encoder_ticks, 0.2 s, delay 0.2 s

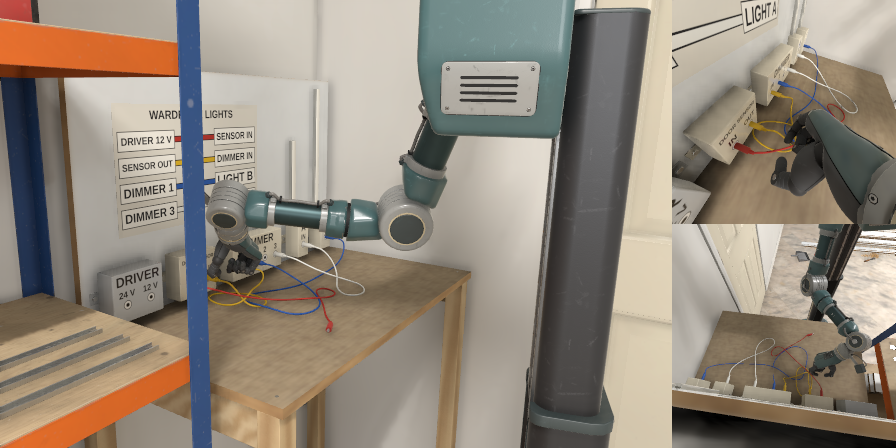R joints 16 12 -19 84 -24 -93 126, 557 -255 79, 44 -4 -90, -23 -97 -7, 13, tips 17 27 106, 18 66 108, 6 44 74, -10 40 66, -21 39 60. Torso joints 915. Base. Camera 12 765 442, 28 -94 -21, -96 -29 2
2234,2186,1834,3008,1769,985,3484,13,17,27,106,18,66,108,6,44,74,-10,40,66,-21,39,60,915,0,0,2048

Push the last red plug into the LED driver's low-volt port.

2002,2391,1811,3281,1889,1166,3344,12,18,27,106,18,66,108,6,44,74,-10,40,65,-21,39,60,915,0,0,2048
